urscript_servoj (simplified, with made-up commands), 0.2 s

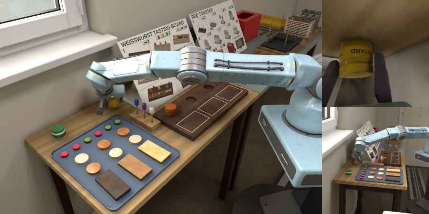R joints 2 82 -37 33 -9 71 53, 778 -222 33, 5 -47 -88, 99 12 0, 53. Torso joints 504. Camera 586 703 647, -3 -82 -57, -100 3 0
servoj([0.0296, 1.4367, -0.6475, 0.5833, -0.1502, 1.2306, 0.9289])
rq_move(69)
set_torso([0.504])

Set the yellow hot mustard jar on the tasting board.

servoj([0.0374, 1.4485, -0.6462, 0.5707, -0.1487, 1.2266, 0.9309])
